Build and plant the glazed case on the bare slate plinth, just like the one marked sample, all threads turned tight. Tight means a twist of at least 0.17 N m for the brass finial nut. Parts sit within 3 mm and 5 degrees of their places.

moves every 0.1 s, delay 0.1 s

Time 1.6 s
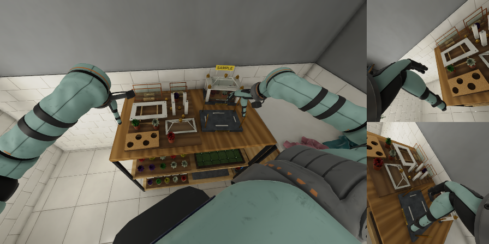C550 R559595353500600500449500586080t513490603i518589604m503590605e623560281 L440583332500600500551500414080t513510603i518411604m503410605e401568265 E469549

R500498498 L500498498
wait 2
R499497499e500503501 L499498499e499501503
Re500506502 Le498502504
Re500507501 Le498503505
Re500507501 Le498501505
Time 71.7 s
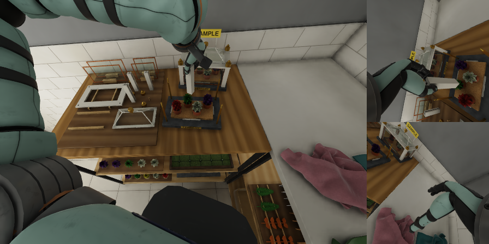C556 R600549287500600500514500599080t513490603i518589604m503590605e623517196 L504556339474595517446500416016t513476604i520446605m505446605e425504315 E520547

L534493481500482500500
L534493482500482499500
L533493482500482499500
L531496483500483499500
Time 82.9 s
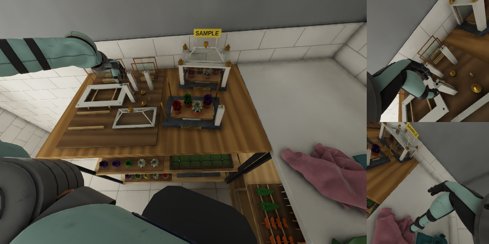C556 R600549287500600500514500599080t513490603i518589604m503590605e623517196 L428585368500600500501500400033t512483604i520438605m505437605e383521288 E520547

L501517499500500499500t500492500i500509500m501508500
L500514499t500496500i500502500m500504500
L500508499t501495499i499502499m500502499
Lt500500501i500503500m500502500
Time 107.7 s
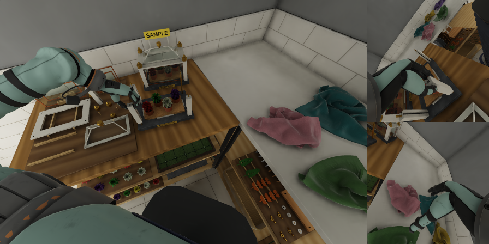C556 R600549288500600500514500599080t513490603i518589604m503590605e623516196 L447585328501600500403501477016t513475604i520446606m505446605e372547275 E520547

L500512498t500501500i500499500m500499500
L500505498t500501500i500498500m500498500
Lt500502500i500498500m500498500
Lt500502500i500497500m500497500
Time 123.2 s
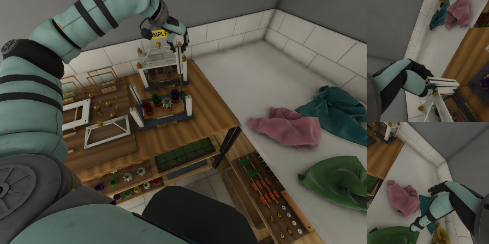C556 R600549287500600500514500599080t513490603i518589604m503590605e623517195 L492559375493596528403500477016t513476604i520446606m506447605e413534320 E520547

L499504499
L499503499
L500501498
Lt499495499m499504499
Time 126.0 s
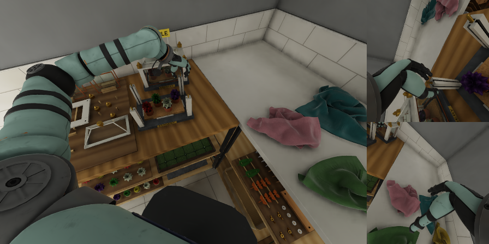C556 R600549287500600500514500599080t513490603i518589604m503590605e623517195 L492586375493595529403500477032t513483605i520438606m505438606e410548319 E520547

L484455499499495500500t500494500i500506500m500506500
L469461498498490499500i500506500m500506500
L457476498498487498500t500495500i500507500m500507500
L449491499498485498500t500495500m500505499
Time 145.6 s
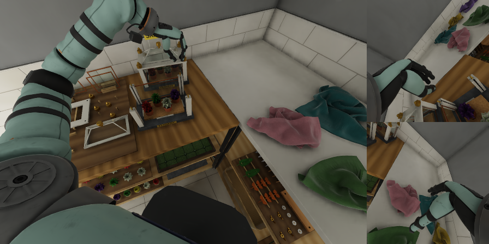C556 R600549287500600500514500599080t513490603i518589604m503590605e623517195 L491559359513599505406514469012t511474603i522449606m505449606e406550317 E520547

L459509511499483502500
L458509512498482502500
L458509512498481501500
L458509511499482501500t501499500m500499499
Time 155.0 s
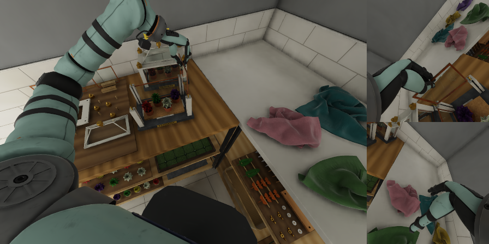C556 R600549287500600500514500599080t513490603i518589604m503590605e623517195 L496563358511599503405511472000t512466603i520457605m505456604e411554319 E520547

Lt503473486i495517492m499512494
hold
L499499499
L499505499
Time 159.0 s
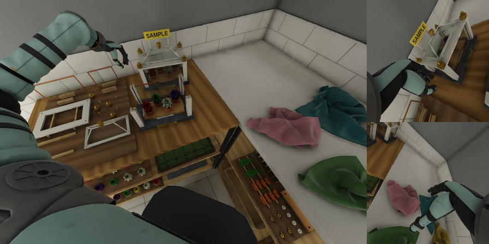C556 R600549288500600500514500599080t513490603i518589604m503590605e623517196 L426577386502600501473502404014t513474604i520447606m505448605e385546299 E520547

L458507516498482501500
L458507516498482501500
L458508516499482501500
L458508516499482501500
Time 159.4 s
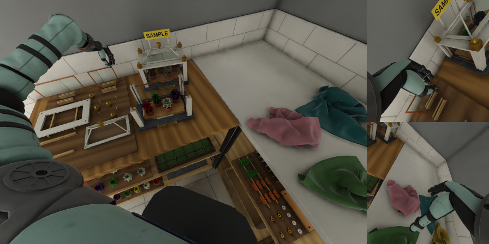C556 R600549288500600500514500599080t513490603i518589604m503590605e623517196 L407580394502600499500499400014t513474604i520447606m505448605e387547301 E520547

L460508515499483501500
L463507514499484502500
L471505511499487502500
L481504507500491501500
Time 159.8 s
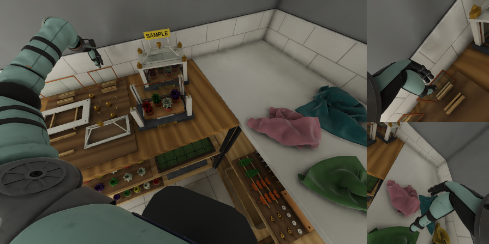C556 R600549288500600500514500599080t513490603i518589604m503590605e623517196 L389584401502600497526496404014t513474604i520447606m505448605e393549307 E520547

L491501503
L498499500500499501500
hold
hold
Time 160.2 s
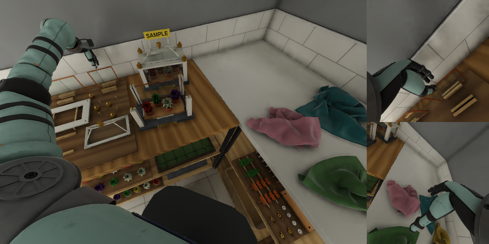C556 R600549287500600500514500599080t513490603i518589604m503590605e623517195 L383586403502600496534496406014t513474604i520447606m505448605e396550310 E520547

hold
hold
L501498499
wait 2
L502506499502499501500
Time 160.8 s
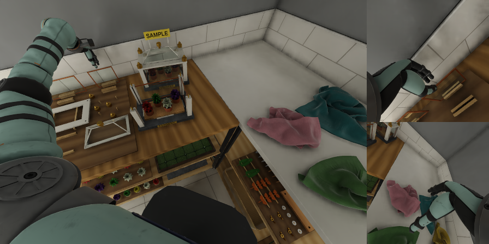C556 R600549288500600500514500599080t513490603i518589604m503590605e623517195 L383586404502600496534496406014t513474604i520447606m505448605e397550310 E520547

L503514499504499502500t500499500i500504499m500502500
L502515499t500496500i500506499m500504500
L501512499i500506500
L501506499501500500500i500504500m500504500
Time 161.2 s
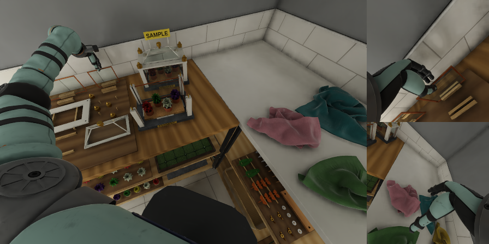C556 R600549288500600500514500599080t513490603i518589604m503590605e623517195 L384591404500600499535499406011t513473604i520450605m505449605e395552308 E520547

L501501498t500497500i500505500m500504500
Lt500497501i500505500m500504501
Lm500505500
L500498499t500499500i499501500m500503500
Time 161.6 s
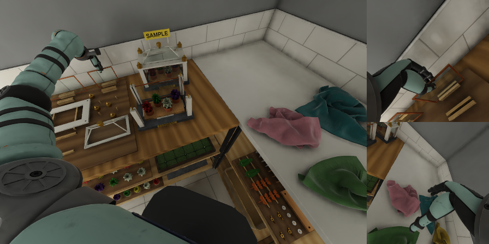C556 R600549288500600500514500599080t513490603i518589604m503590605e623517195 L384593404500600500535500406002t513470604i521455606m505454605e394553308 E520547

Lt501489496i498506497m500504497
L500497499t503477489i497511494m499509494
L500488498t504470483i496515492m499512491
L501477497t504472484m499512492
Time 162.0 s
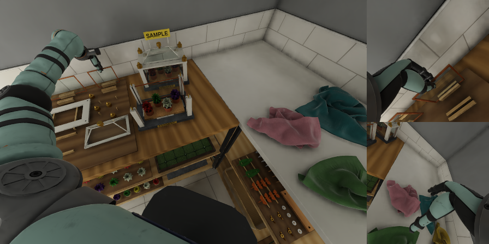C556 R600549288500600500514500599080t513490603i518589604m503590605e623517195 L384593404500600500535500406000t513468604i520457605m505456605e394553308 E520547

L507470492500505500500t504472485i494515493m499513493
L514469486501511500500i495516492
L518475480502515500500t504473485i495517492
L521482477502518500500
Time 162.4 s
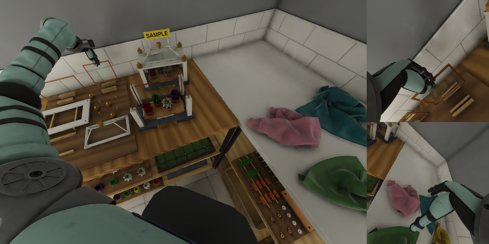C556 R600549287500600500514500599080t513490603i518589604m503590605e623517195 L387582401500600501528501404000t513466604i521458605m505456605e391549305 E520547

L522486476501519499500i494515493m498514492
L523487476501519499500
L524486476501519499500
L524486475501519499500
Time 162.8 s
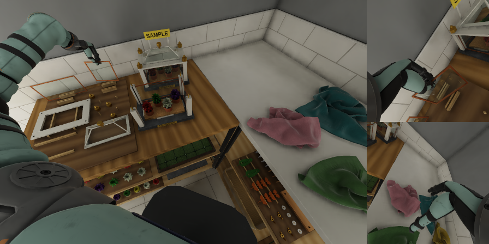C556 R600549288500600500514500599080t513490603i518589604m503590605e623517196 L397576391500600504500504400000t513467604i520458605m506456605e382543295 E520547

L523486475501519499500
L522486475501519499500
L522487475500519498500
L523487476500520498500e496494489
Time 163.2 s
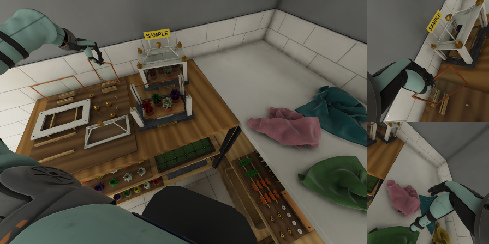C556 R600549288500600500514500599080t513490603i518589604m503590605e623517196 L407571381501600506472506404000t513466604i520458605m506456605e378534286 E520547

L523487476501520499500e495506492
L523487475501519499500
L522487475501519498500
L522486475501519498500
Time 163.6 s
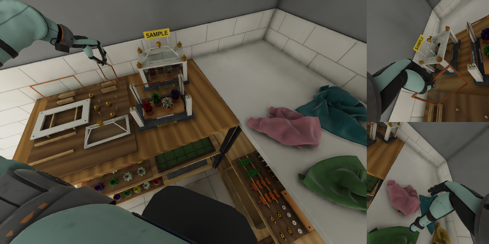C556 R600549288500600500514500599080t513490603i518589604m503590605e623516196 L417565371504600507445508417000t513466603i520458605m506456605e376535282 E520547

L523486475500519498500
L523487475500519498500
L523487475501519498500
L523486476501519498500
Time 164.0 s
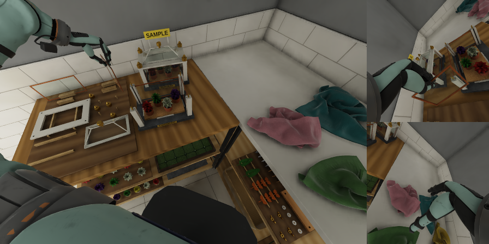C556 R600549288500600500514500599080t513490603i518589604m503590605e623517196 L427560361508599507424511436000t513466603i520458606m506456605e375539281 E520547

L522486476500520498500
L522487476500520498500
L522489477501518498500
L519493480501516499500
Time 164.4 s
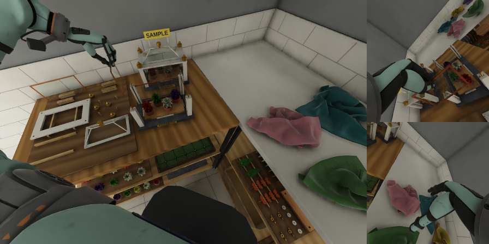C556 R600549288500600500514500599080t513490603i518589604m503590605e623517196 L437555351512599505409513461000t513466603i520458606m506456605e376539283 E520547

L512504486500511499500
L506512493500505499500
L502509497
hold
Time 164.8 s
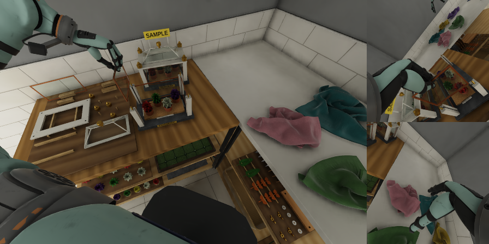C556 R600549288500600500514500599080t513490603i518589604m503590605e623517196 L443556345514599504404514476000t513466603i520458606m506456605e376541284 E520547

L499499498
hold
hold
L500499498499498499500
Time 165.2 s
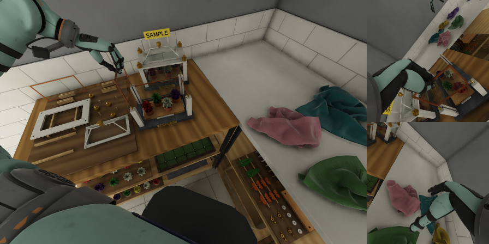C556 R600549288500600500514500599080t513490603i518589604m503590605e623517196 L443557345514599504404515477000t513466603i520458606m506456605e376542283 E520547

L499501498499495498500
L499504498499495498500
L500505498499496499500
L500506499
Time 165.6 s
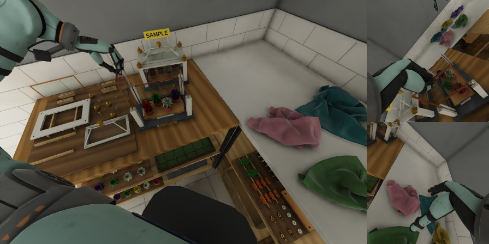C556 R600549288500600500514500599080t513490603i518589604m503590605e623517196 L443559345516599503406517471000t513466603i520458606m506456605e375544282 E520547

L500507499
L500504499
L500500498
hold
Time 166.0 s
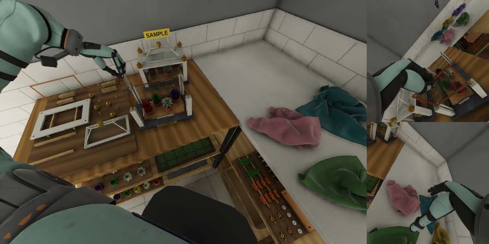C556 R600549288500600500514500599080t513490603i518589604m503590605e623517196 L443562345516599503406516470000t513466603i520458606m506456605e375546282 E520547

hold
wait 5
L500500499500500499500
L500502499
L500503499
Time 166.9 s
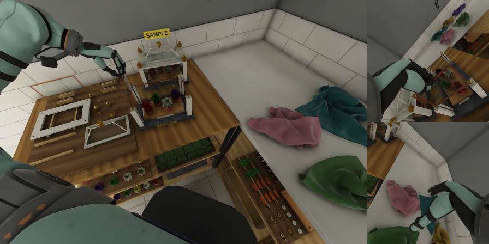C556 R600549288500600500514500599080t513490603i518589604m503590605e623517196 L443562345517599503406517470000t513466603i520458606m506456605e375546282 E520547

L500502499
Lt505473485m498514491
hold
hold
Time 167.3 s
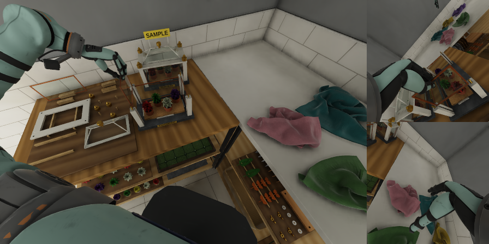C556 R600549288500600500514500599080t513490603i518589604m503590605e623517196 L443564345517598503406517470000t513466603i520458606m506456605e375547282 E520547

L499505499
L499513499
L500520499i495516492m499513492
L500526499
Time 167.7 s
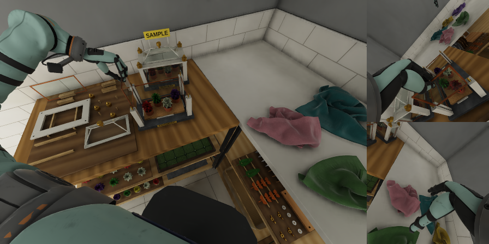C556 R600549288500600500514500599080t513490603i518589604m503590605e623517196 L443567345517599503406517469000t513466603i520458606m505456605e374549281 E520547

L500532498
L500534498
L500531499
L500525499t504479490i496512494m498511494
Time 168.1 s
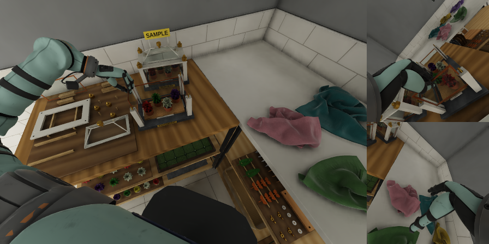C556 R600549288500600500514500599080t513490603i518589604m503590605e623517196 L443581345517598503406517470000t513466604i521458605m506456605e374558279 E520547

L500517498t501493497i499504498m499504498
L500510498t500501500i500499500m500499500
L500504499t500501500i500499500
L500500499t500501500i500498500m501498500
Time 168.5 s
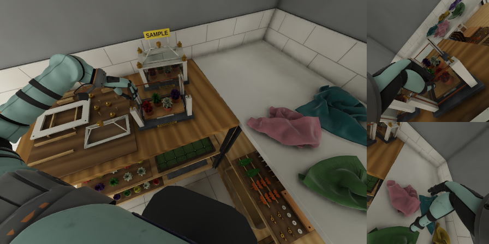C556 R600549288500600500514500599080t513490603i518589604m503590605e623517196 L443590345517598503406517470000t513468604i521457605m506456605e375564278 E520547

Lt500502500i500498500m500498500
Lt500505500i500492500m500493500
Lt500507500i500491500m499493500
Lt500505501i499493500
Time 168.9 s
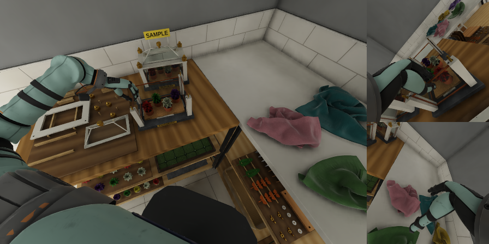C556 R600549288500600500514500599080t513490603i518589604m503590605e623517196 L443591345517598503406517470005t513470604i521454606m506453605e375564278 E520547

Lt500501501i499497500
L500493499
L499484499501499500500t500499500
L493476501501497501500
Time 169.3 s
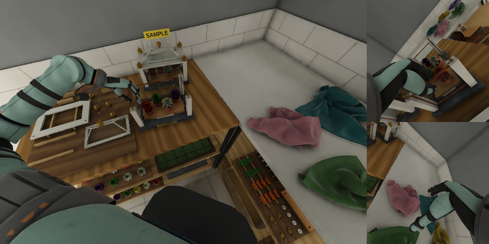C556 R600549288500600500514500599080t513490603i518589604m503590605e623517196 L443590345517598503406517470015t513474605i520447606m505447605e375563278 E520547

L482471505502492502500
L472474508504488504500
L465482510504485505500
L462488512504484505500
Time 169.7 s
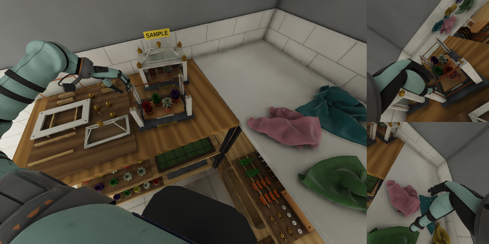C556 R600549288500600500514500599080t513490603i518589604m503590605e623517196 L435579347513599508410515460014t513474605i520447606m505447605e373557275 E520547

L461490512505484506500
L461490512505483506500
L462489512504483506500
L461490512504483506500
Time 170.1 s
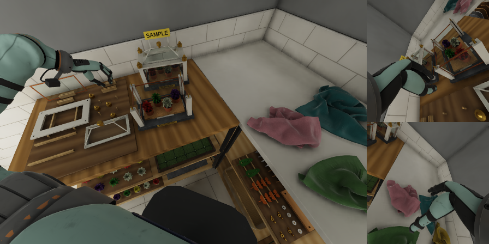C556 R600549288500600500514500599080t513490603i518589604m503590605e623517196 L418575353503599517421512439014t513474605i520447606m505447605e371556270 E520547

L461492512504483506500
L461493513504483506500
L461494513503482507500
L461496513502482507500
